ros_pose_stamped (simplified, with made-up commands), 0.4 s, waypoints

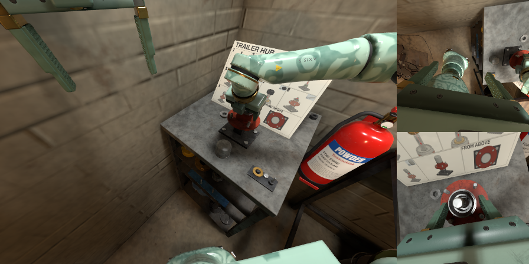R 530 -252 119, 32 -38 -87, -77 -64 -1, 72. L 407 82 343, 1 -1 -100, 30 -95 1, 110. Base. Camera 179 -14 431, 67 -12 -73, -17 -98 0
right_pose: {position: {x: 0.5301, y: -0.2517, z: 0.1190}, orientation: {x: 0.874, y: -0.412, z: 0.236, w: 0.108}}
right_gripper: {position: 0.0719}
left_pose: {position: {x: 0.4068, y: 0.0816, z: 0.3431}, orientation: {x: 0.988, y: 0.153, z: 0.007, w: 0.005}}
left_gripper: {position: 0.1100}
base: {forward: 0.0000, left: 0.0000, turn_left: 0.000}

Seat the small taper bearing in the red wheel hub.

right_pose: {position: {x: 0.5240, y: -0.2350, z: 0.2141}, orientation: {x: 0.905, y: -0.367, z: 0.200, w: 0.076}}
left_pose: {position: {x: 0.4065, y: 0.0818, z: 0.3435}, orientation: {x: 0.988, y: 0.153, z: 0.007, w: 0.005}}
